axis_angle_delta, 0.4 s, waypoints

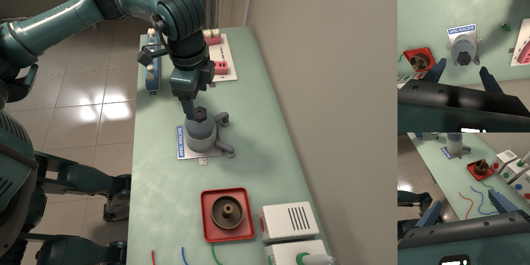R 315 -258 162, 49 63 -60, 87 -41 28, 110. L 506 127 198, 9 -1 -100, 38 93 2, 80. Base. Camera 490 -208 609, 3 51 -86, 100 -9 -2

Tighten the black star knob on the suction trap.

left position: -4.6 1.0 3.3; rotation: -0.28 -0.66 0.70 14.5
